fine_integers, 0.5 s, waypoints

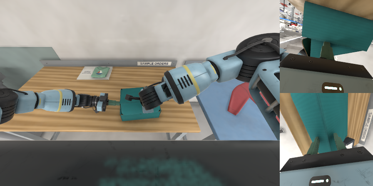R 421 -28 170, 51 5 -86, 85 10 51, 47. L 459 139 102, 5 -97 -25, 100 5 -1, 0. Base. Head 0 50. Camera 106 -1 625, 65 0 -76, 0 -100 0
42076,-2787,16959,18170,20327,5534,4742,45858,13871,10168,13435,14288,-10577,0,0,0,0,-1,8712

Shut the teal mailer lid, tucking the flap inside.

42769,-2673,16825,18082,20221,5671,4660,45753,13966,9201,13588,14529,-10497,0,-4,8,0,3,8712
